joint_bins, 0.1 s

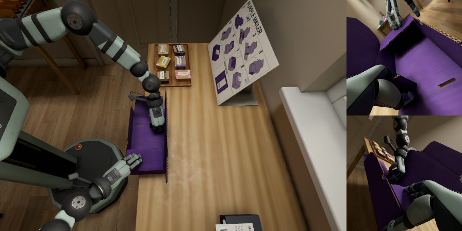R joints 76 68 80 127 13 17 -89, 442 -117 851, 16 35 -92, 75 56 34, 81, tips 12 -7 104, 18 86 105, 4 89 105, -10 88 102. L joints 105 9 20 73 -19 -29 -68, 543 52 794, -9 -3 -100, -25 97 0, 0, tips 13 -29 103, 17 -40 104, 4 -40 103, -10 -39 102. Torso joints 685. Base. Camera 599 -265 1476, 3 48 -88, 100 -7 0

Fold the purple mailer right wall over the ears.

130 127 128 123 131 118 122 241 128 131 128 128 125 128 129 127 127 128 126 128 128 128 128 128 128 128 128 0 128 128 128 128 128 128 128 128 128 128 128 128 128 128 128 128
